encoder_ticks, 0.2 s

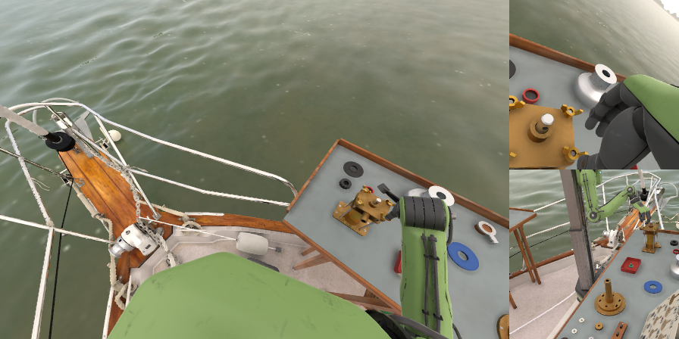R joints 3 31 126 -102 53, 447 -343 229, 4 -4 -100, 68 -73 6, 32, tips 15 23 125, 24 70 125, 6 70 125, -10 40 66. Torso joints 920. Base. Camera 117 24 772, 52 19 -83, 34 -94 0
2081,2398,3480,891,2649,32,15,23,125,24,70,125,6,70,125,-10,40,66,920,0,0,2048

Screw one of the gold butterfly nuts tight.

2064,2433,3524,891,2656,32,15,23,125,24,70,125,6,71,125,-10,40,65,920,0,0,2048
